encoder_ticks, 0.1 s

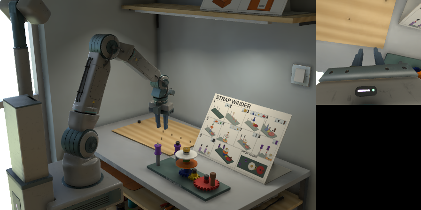R joints -18 19 -11 111 6 46 -15, 525 73 127, 8 2 -100, 31 -95 0, 30. Torso joints 486. Base. Camera -577 -1307 793, 59 75 -30, 79 -62 -1
1846,2266,1922,3307,2117,2571,1882,30,486,0,0,2048

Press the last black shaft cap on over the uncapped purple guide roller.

1780,2313,1928,3251,2126,2559,1911,30,485,0,0,2048
